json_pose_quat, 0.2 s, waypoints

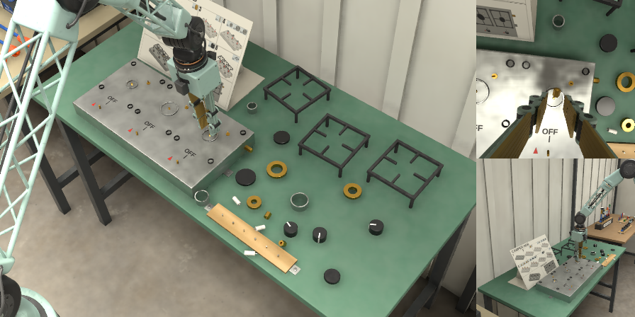R 804 132 109, 4 -8 -100, -3 -100 8, 35. Camera 22 -810 1435, 43 46 -78, 67 -74 -6
{"arm": {"position": [0.804, 0.132, 0.109], "rotation": [0.039, 0.999, -0.016, 0.019], "gripper": 0.035}}

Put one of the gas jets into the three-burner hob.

{"arm": {"position": [0.805, 0.132, 0.106], "rotation": [-0.001, 1.000, -0.021, 0.002]}}
